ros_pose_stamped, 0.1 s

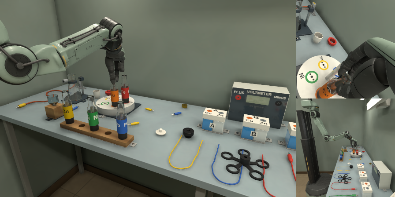R 677 35 176, 2 3 -100, 83 56 3, 14, tips 19 38 148, 32 73 150, 8 71 149, -13 52 67. Base. Camera 20 -583 427, 78 51 -37, 54 -84 -1
pose: {position: {x: 0.6769, y: 0.0352, z: 0.1757}, orientation: {x: 0.468, y: 0.884, z: 0.017, w: 0.002}}
gripper: {position: 0.0143}
thumb: {thumb_x: 0.0194, thumb_y: 0.0385, thumb_z: 0.1481}
index: {index_x: 0.0316, index_y: 0.0726, index_z: 0.1498}
middle: {middle_x: 0.0084, middle_y: 0.0711, middle_z: 0.1494}
ring: {ring_x: -0.0134, ring_y: 0.0521, ring_z: 0.0674}
base: {forward: 0.0000, left: 0.0000, turn_left: 0.000}

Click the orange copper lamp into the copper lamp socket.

pose: {position: {x: 0.6769, y: 0.0352, z: 0.1706}, orientation: {x: 0.468, y: 0.884, z: 0.017, w: 0.002}}
gripper: {position: 0.0005}
thumb: {thumb_x: 0.0232, thumb_y: 0.0671, thumb_z: 0.1372}
index: {index_x: 0.0278, index_y: 0.0578, index_z: 0.1447}
middle: {middle_x: 0.0074, middle_y: 0.0582, middle_z: 0.1434}
ring: {ring_x: -0.0134, ring_y: 0.0522, ring_z: 0.0674}
base: {forward: -0.0001, left: 0.0000, turn_left: 0.000}
